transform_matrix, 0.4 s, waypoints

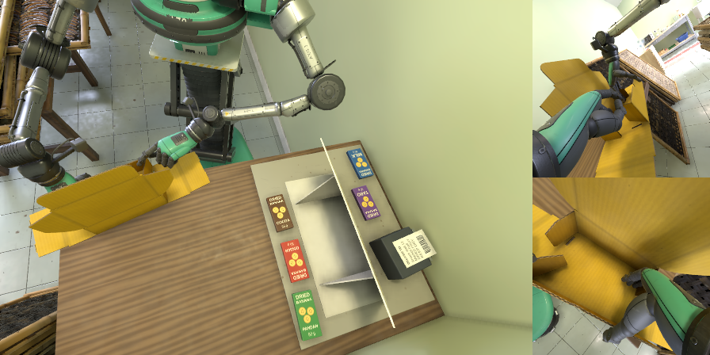R 504 -208 878, -33 -9 -94, 77 55 -32, 96, tips 15 -10 123, 21 105 124, 3 105 126, -12 107 121, -30 104 102. L 382 -45 894, 36 -38 -85, -59 62 -52, 0, tips 33 -78 94, 29 -110 120, 5 -40 64, -10 -38 59, -22 -37 54. Base. Camera 711 230 1606, -42 7 -91, -9 99 12
right matrix: -0.542 0.774 -0.327 0.504 0.833 0.547 -0.086 -0.208 0.113 -0.319 -0.941 0.878; gripper: 0.096; thumb: 0.015 -0.010 0.123; index: 0.021 0.105 0.124; middle: 0.003 0.105 0.126; ring: -0.012 0.107 0.121; little: -0.030 0.104 0.102
left matrix: -0.724 -0.591 0.356 0.382 -0.690 0.615 -0.381 -0.045 0.006 -0.521 -0.854 0.894; gripper: 0.000; thumb: 0.033 -0.078 0.094; index: 0.029 -0.110 0.120; middle: 0.005 -0.040 0.064; ring: -0.010 -0.038 0.059; little: -0.022 -0.037 0.054
base: 0.000 0.000 0.000

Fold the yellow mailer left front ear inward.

right matrix: -0.533 0.760 -0.372 0.501 0.834 0.545 -0.083 -0.209 0.139 -0.354 -0.925 0.869; thumb: 0.016 -0.008 0.123; index: 0.021 0.106 0.124; middle: 0.006 0.110 0.125; ring: -0.017 0.107 0.121; little: -0.023 0.103 0.103
left matrix: -0.641 -0.594 0.486 0.329 -0.767 0.492 -0.411 0.017 0.005 -0.637 -0.771 0.903; thumb: 0.033 -0.079 0.094; index: 0.029 -0.110 0.121; middle: 0.005 -0.041 0.063; ring: -0.010 -0.038 0.058; little: -0.022 -0.037 0.055
